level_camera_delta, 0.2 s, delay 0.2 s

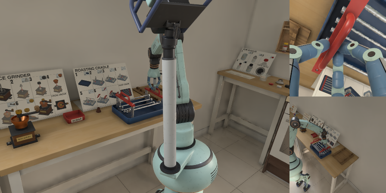R 99 532 1411, 7 100 6, -80 9 -59, 12, tips 0 -23 147, 9 5 146, -7 5 147. Base. Camera 1604, 3 39 92, 100 -6 0

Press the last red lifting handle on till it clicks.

R500498500500500500515t500501499i509505500m489506500 B500500500
